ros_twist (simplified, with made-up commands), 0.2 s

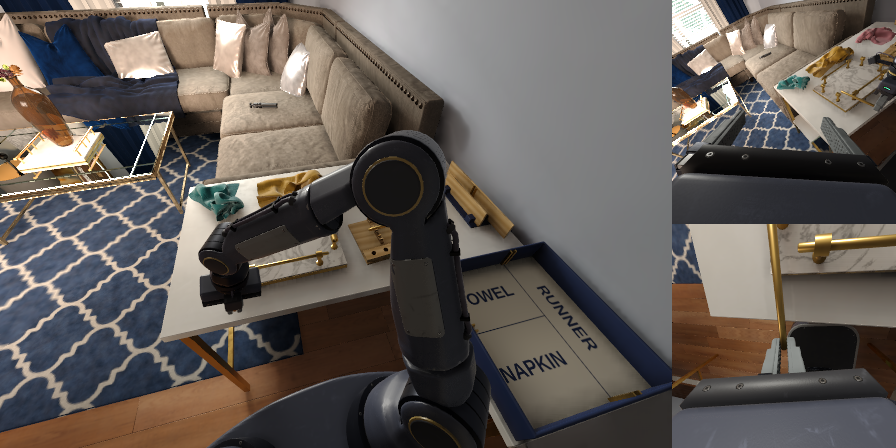R 375 107 95, 6 21 -98, 0 -98 -21, 9. L 377 444 370, 81 -40 -42, -56 -73 -38, 110. Base. Head -19 47. Camera 46 -24 670, 64 -22 -74, -33 -94 0

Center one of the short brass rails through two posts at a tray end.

right_twist: {linear: {x: -0.011, y: 0.054, z: -0.097}, angular: {x: 0.06, y: -0.02, z: -0.29}}
right_gripper: {position: 0.000}
left_twist: {linear: {x: 0.000, y: 0.000, z: 0.000}, angular: {x: 0.00, y: 0.00, z: 0.00}}
left_gripper: {position: 0.110}
cmd_vel: {linear: {x: 0.000, y: 0.000}, angular: {z: 0.00}}
head: {pan: 0.00, tilt: 0.00}
